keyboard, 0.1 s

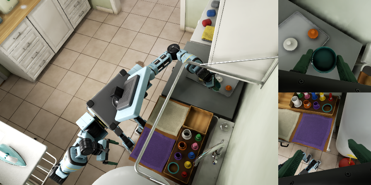R -344 1279 306, 58 82 0, 0 0 -100, 110. L 348 1456 813, 57 82 -7, -13 0 -99, 57. Base. Camera 1596, -14 87 48, 99 16 0

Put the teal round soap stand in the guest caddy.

L> a16 r2 s16 e1 x4
